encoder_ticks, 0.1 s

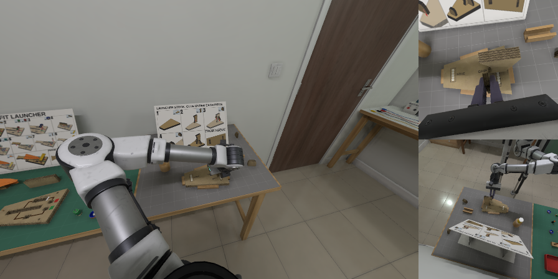R joints -45 108 96 133 112 80 75, 684 -104 84, 52 11 -84, 20 -98 0, 9. Torso joints 580. Base. Camera 257 -12 584, 80 -10 -60, -13 -99 0
1540,3282,3136,3562,3328,2961,2896,9,580,0,0,2048

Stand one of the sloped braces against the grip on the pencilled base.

1572,3266,3163,3547,3359,2934,2925,0,580,0,0,2048
